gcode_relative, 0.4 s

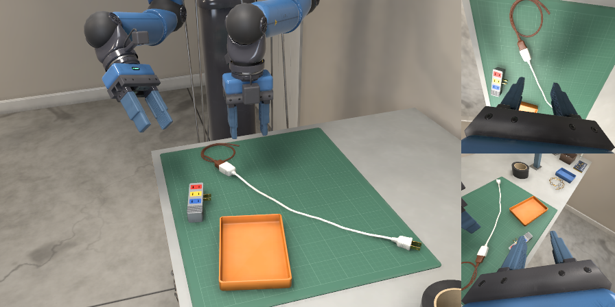R 492 -301 195, 72 28 -63, 58 -75 33, 48. L 461 -106 126, 2 -1 -100, 10 100 -1, 54. Base. Camera 1282 -339 589, -83 19 -52, 26 97 -5

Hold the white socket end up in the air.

T1 G91 G1 X13.9 Y13.3 Z4.3 A-2.7 B-4.5 C6.5 S48.4
T2 G91 G1 X-16.1 Y-32.1 Z-14.1 A1.1 B1.1 C25.9 S54.0
